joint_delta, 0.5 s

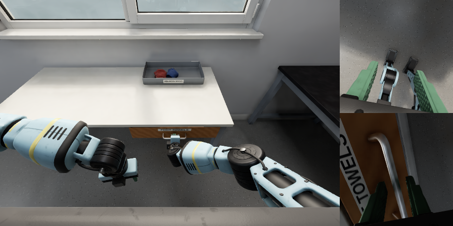R joints 73 0 -115 50 -2 -50 26, 593 -27 665, 81 1 -58, -58 0 -81, 30. L joints 104 40 -119 129 -114 69 -75, 312 164 830, -1 1 -100, 17 -99 -1, 55. Torso joints 462. Base. Head 0 48. Camera 157 0 1378, 67 0 -74, 0 -100 0

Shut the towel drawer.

R553606508778558346478514 L500499500500500501501500 B500500500 E500500
